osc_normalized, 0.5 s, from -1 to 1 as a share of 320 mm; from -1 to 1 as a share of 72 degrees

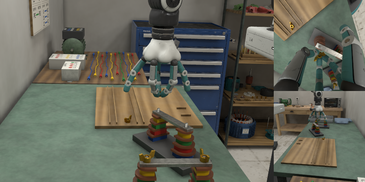R 521 193 168, 0 -1 -100, -5 100 -1, 12, tips 0 -14 146, 89 -29 145, 9 11 146, -8 11 146, -89 -29 146. Base. Camera 671 1071 451, -9 -95 -31, -100 9 4

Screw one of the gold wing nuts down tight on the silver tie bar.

[-0.003, -0.006, -0.063, -0.003, 0.016, 0.000, 1.00, 0.000, 0.000, 0.000, 0.000, 0.000, 0.000, 0.000, 0.000, 0.000, 0.000, 0.000, 0.000, 0.000, 0.000, 0.000, 0.000, 0.000, 0.000]
